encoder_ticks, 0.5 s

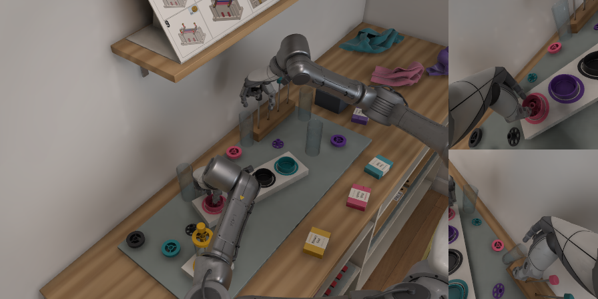R joints 68 40 -30 92 56 -93 28, 760 -177 215, 0 -1 -100, 93 36 0, 43, tips 12 10 134, 17 91 135, 7 47 80, -11 43 71. L joints 68 49 -61 107 53 -72 54, 712 117 82, 0 0 -100, -95 32 0, 11, tips 15 -32 134, 17 -69 136, 7 -48 76, -11 -43 71. Torso joints 647. Base. Camera 92 701 1084, 50 -52 -69, -76 -64 -6
2820,2499,1707,3100,2684,991,2362,43,12,10,134,17,91,135,7,47,80,-11,43,71,2820,2608,1357,3265,2655,1232,2658,11,15,-32,134,17,-69,136,7,-48,76,-11,-43,71,647,0,0,2048

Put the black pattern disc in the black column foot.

2820,2499,1707,3100,2684,991,2362,43,12,10,134,17,91,135,7,47,80,-11,43,71,2806,2634,1365,3287,2593,1124,2844,15,15,-28,134,16,-72,136,7,-47,80,-11,-44,71,647,0,0,2048
